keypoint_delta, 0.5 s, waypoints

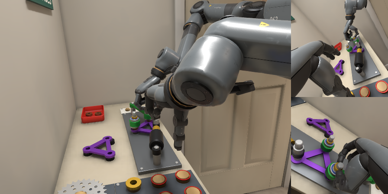R -8 318 804, 5 99 -12, -98 2 -21, 7, tips 17 29 107, 25 61 109, 6 44 68, -13 41 60. L 34 212 441, -12 94 31, 35 33 -87, 96, tips 17 13 122, 29 -106 123, 6 -108 124, -13 -40 67. Base. Camera 395, -2 31 95, 100 5 0

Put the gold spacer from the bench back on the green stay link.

R499506500496501499505501500t500501500i500499500m500500500r500500501 L500500500t500500500i500501500m500500500r500500500 B500500500
